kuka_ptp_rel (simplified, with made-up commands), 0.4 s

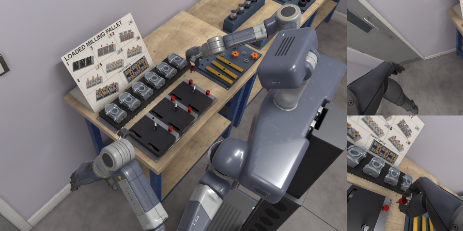R joints 65 99 -109 106 55 -53 75, 509 -313 112, 0 0 -100, 96 -29 0, 6, tips 15 30 124, 16 58 126, 7 44 63, -10 42 56, -22 42 51. L joints 87 87 -60 107 72 -97 31, 403 438 272, -13 7 -99, -93 -35 10, 96, tips 15 12 123, 21 -106 124, 4 -106 125, -13 -107 122, -28 -104 102. Torso joints 616. Base. Camera -4 662 1215, 31 -50 -81, -83 -56 3

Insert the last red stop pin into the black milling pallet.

R: PTP_REL {A1 -14.34, A2 -1.36, A3 2.16, A4 1.59, A5 -1.63, A6 -9.71, A7 9.49}
R: GRIP(0.0)
R: SET_thumb({thumb_x 0.9, thumb_y 0.3, thumb_z -1.0})
R: SET_middle({middle_x 0.1, middle_y 1.0, middle_z 0.2})
L: PTP_REL {A1 0.02, A2 0.03, A3 0.05, A4 0.07, A5 0.05, A6 -0.05, A7 0.04}
